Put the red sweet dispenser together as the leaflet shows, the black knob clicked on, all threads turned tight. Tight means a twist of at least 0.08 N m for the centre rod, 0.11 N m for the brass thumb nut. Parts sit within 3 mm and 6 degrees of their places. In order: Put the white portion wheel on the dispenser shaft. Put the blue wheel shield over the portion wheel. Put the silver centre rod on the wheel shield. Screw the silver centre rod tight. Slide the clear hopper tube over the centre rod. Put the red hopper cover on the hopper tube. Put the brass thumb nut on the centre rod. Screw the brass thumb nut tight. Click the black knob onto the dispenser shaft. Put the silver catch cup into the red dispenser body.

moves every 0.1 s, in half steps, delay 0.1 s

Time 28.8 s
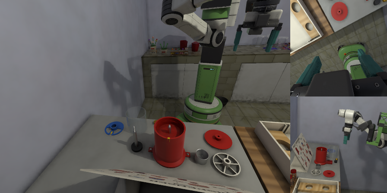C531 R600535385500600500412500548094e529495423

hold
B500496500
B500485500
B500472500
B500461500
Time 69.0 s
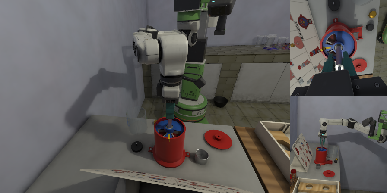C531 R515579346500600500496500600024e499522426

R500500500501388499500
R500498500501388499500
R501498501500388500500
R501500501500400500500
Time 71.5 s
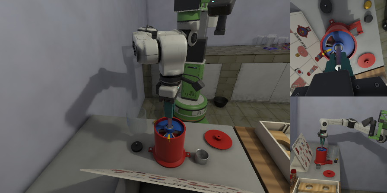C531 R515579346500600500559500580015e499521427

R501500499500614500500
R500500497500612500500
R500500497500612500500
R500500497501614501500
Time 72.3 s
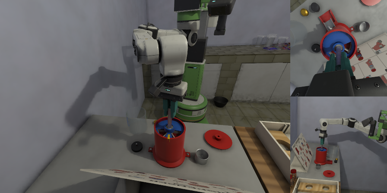C531 R516579346500600500574500432015e499518427

R497500497500614503500
R497500497500612503500
R497500497500612503500
R499500499500614503500
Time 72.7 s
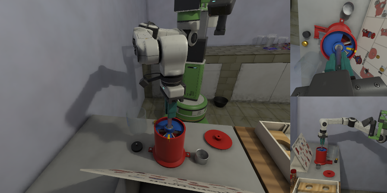C531 R516579346500600500499500400015e500517427

R497500500500614503500
R497500500501614501500e501502499
R497500500501600501500
R497500500500578500500
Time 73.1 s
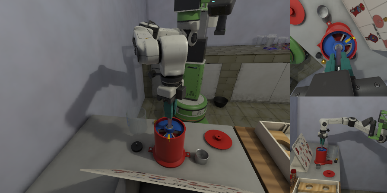C531 R516579346500600500427500432015e500516427

R499500501500550500500
R499500501501522501500
hold
hold
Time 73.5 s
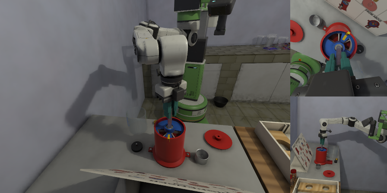C531 R516579346500600500413500450015e500516427

R499500501500500500510
R499500501501500501509
hold
hold
R499500501500500500500
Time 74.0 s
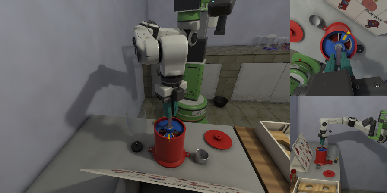C531 R515579346500600500413500450021e500516427

hold
R501498499500496500500
R501498499500476500500
R500498500500452500500
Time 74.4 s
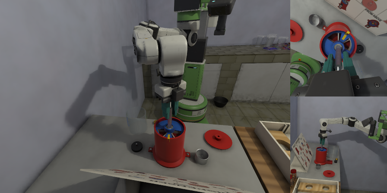C531 R515579346500600500415500448024e500516426

R501500501500422500500
R501500501500400500500
R500500500500390500500
R500500500500388500500
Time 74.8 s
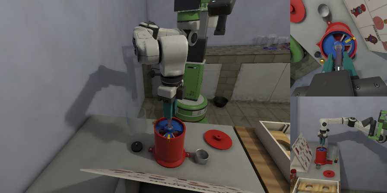C531 R515579346500600500461500408024e500517426

R501500501501386499500
R500498500500386500500
R500498500500388500500
R500498500500388500500
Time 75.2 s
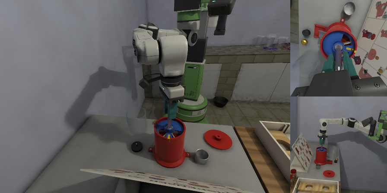C531 R515579346500600500543500410024e499519426

R500500500500386500500
R500500500500386500500
R501500501501388499500
R501500501501388499500
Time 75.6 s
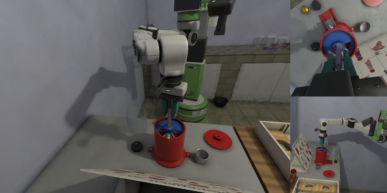C531 R515579346500600500596500472024e499520426

R500498500500388500500
R500498500499388499500
R500498500500386500500
R500500500500386500500
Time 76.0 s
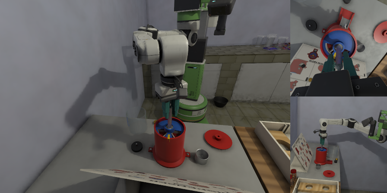C531 R515579346500600500585500552024e499521426

R501500501501388499500
R499500501501388499500
R500500500500386500500
R500500500500386500500
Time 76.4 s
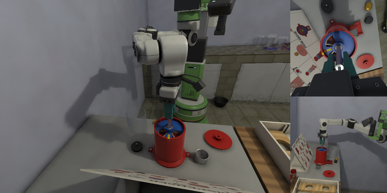C531 R515579346500600500518500598024e499522426

R500498500500388500500
R501498501501388499500
R501500501501388499500
R500500500500392500500
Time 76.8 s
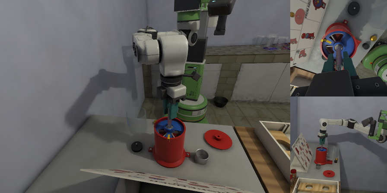C531 R515579346500600500438500579024e499523426

R500498500500410500500
R500498500500434500486
R500500500500464500500
hold
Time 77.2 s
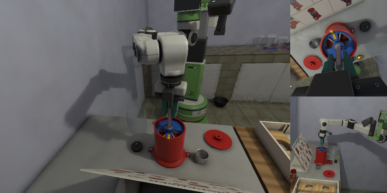C531 R515579346500600500405500531024e499523426

hold
hold
hold
hold
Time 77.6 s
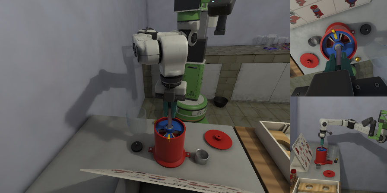C531 R515579346500600500404500529015e499523426

hold
R500498500500504500494
R500498500500524500500
R500498500500548500500
R500498500500578500500
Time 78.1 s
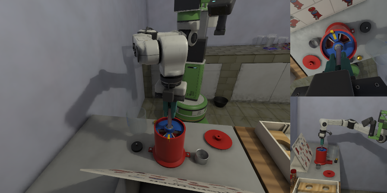C531 R515579346500600500411500546015e499523426

R500498500500600500500
R500498500500610500500
R500498500500612500500
R501498499499612501500
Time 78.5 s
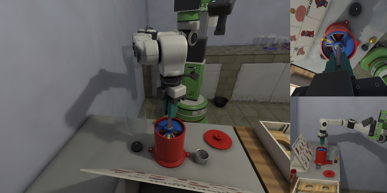C531 R515579346500600500469500595015e499522426

R501498499499614501500
R501498499500614500500
R501498499500612500500
R501498499501612501500
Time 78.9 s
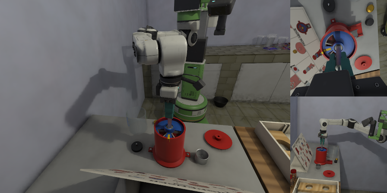C531 R515579346500600500551500586015e499522427

R501498499501612501500
R501498499501612501500
R500498497500614500500
R500498497499614501500
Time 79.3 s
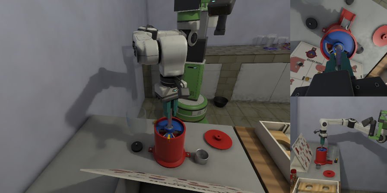C531 R515579346500600500598500520015e499520427

R500498497500612503500
R500498497500612500500
R500498497500614500500
R500498497500614503500
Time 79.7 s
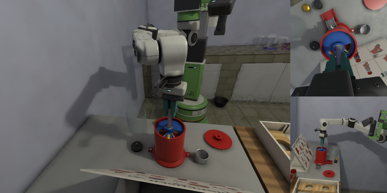C531 R516579346500600500580500440015e499519427

R500500497501612501500
R499500499500612500500
R499500499500614503500
R499500499500614503500
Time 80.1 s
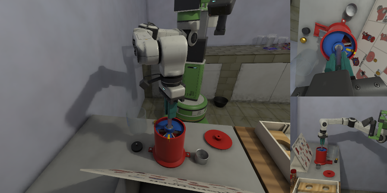C531 R516579346500600500509500400015e499517427

R499500499500612500500
R499500499500612500500
R499500499501610501500
R499498499501590501500
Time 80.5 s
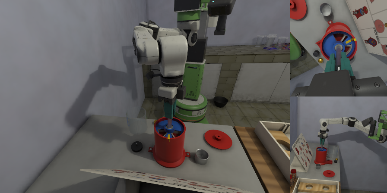C531 R516579346500600500432500426015e500516426

R497498500500564500500
R499498501500536500500
hold
hold
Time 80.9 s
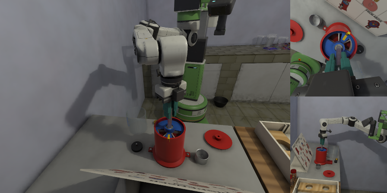C531 R516579346500600500413500450015e500515427

hold
R500498500501500501510
R500498500501500501509
hold
hold
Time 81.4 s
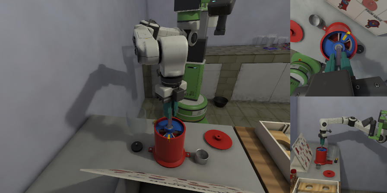C531 R516579346500600500413500450017e500515426

hold
hold
R499500501500486500500
R499500501500462500500
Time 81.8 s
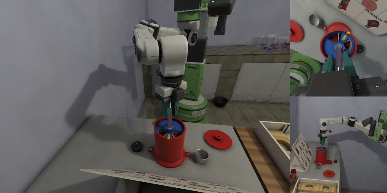C531 R515579346500600500414500449024e500515426

R500500500500432500500
R503500500500404500500
R500500500500388500500
R500498500500382500500
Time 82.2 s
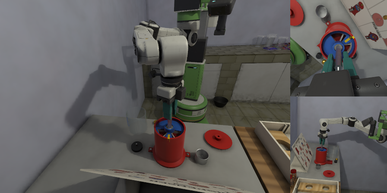C531 R516580346500600500455500411024e500516426

R500498500501380499500
R501500501501380499500
R501500501500380500500
R500498500499382499500
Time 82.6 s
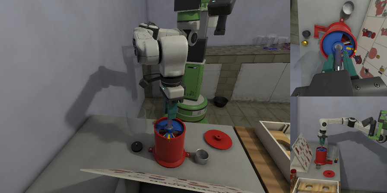C531 R516580346500600501541501409024e500518426

R500498500499382499500
R500500500500380500500
R500500500500380500500
R500500500500380500500
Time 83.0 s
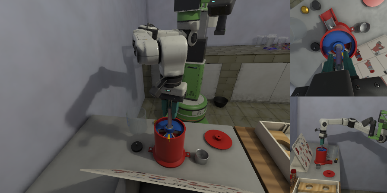C531 R515579346500600500597500474024e499520426

R499500501500380500500
R501498501500380500500
R500498500500382500500
R500498500500382500500
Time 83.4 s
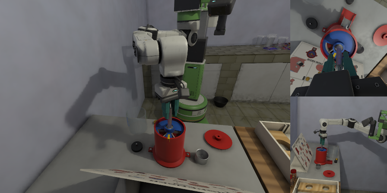C531 R515579346500600500581500559024e499521427

R500500500501380499500
R501500501501380499500
R503500500500394500500
R500498500500418500500
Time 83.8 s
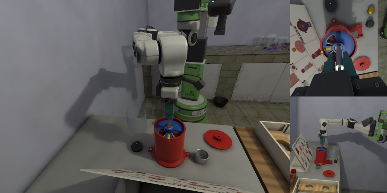C531 R515579346500600500507500600024e499522426

R500500500500448500486
R500500500500476500500
hold
hold
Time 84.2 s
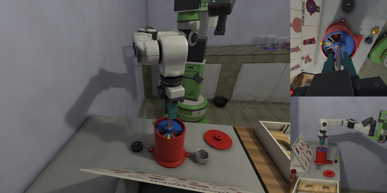C531 R515579346500600500474500597024e499522426

hold
hold
hold
R500498500500500500494
R500498500500514500500
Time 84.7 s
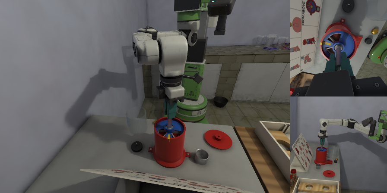C531 R515579346500600500474500597015e499522426

R500498500500536500500
R501500499500564500500
R501500499500590500500
R501500499500606500500
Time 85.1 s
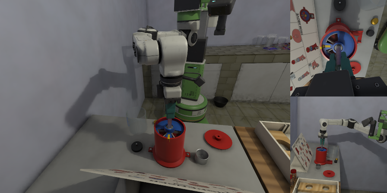C531 R515579346500600500518500598015e499522426

R501500499500612500500
R501500499500614500500
R501500499500614500500
R500500497501614501500
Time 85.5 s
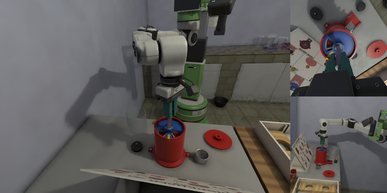C531 R515580346500600500585500552015e499521427

R500500497501614501500
R500500497499614501500
R500500497499614501500
R499500499499614501500e500504497
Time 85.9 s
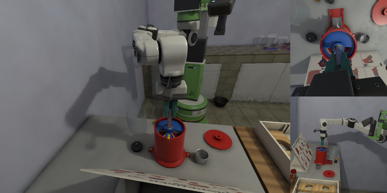C531 R515580346500600500596500471015e499519427

R500500497499614501500
R499500499500602500504
R500500500500580500500
R501500501501550501500
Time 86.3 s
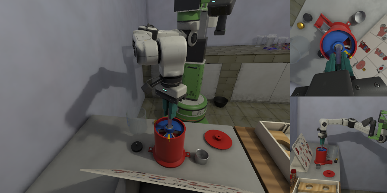C531 R515580346500600500553500415016e499520427

R503500500500522500500
hold
R501500499500502500500
hold
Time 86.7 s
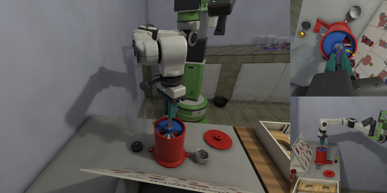C531 R515580346500600500544500410015e499519427

hold
hold
R500500500500500500513
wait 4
R501498501
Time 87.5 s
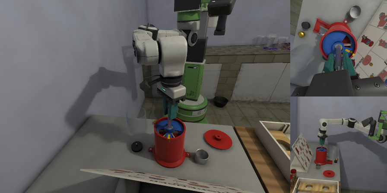C531 R515580346500600500544500410028e499519426

hold
hold
hold
R500484500
R500466500
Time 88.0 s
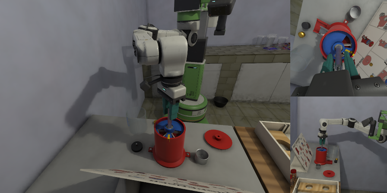C531 R515579346500600500544500410028e499519427

R500442500
R500424500
R497416506
R491418514500502500504
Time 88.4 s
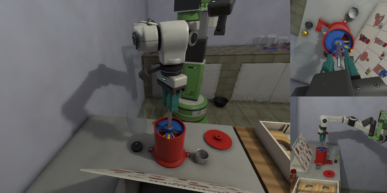C531 R515566346500600500544500410028e501511427

R472438537
R454462559500502500500
R440492579500504500500
R435516589500506500500
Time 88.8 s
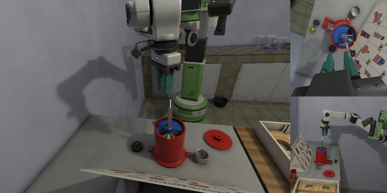C531 R508555355500600499542500409031e493506439

R435538589501506499500
R438550586501506499500
R441560580500506500500
R444566577500506500500
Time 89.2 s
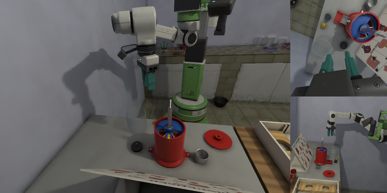C531 R494564374500600500538500408032e482509458

R445574573503506500500
R448578571501506499500
R451582568500506500500
R456584564500506500500
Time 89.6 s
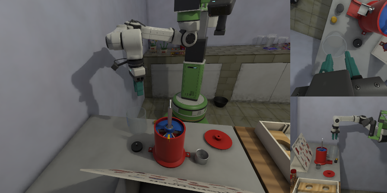C531 R483580389500600500534500406032e476517473

R461582555
R467576544500502500500
R478556529
R488538517
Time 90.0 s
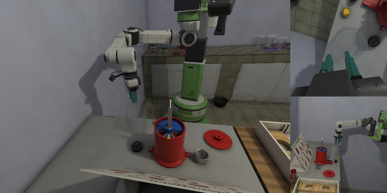C531 R475597400500600500532500405032e474526482

R496518507
hold
hold
R500508500
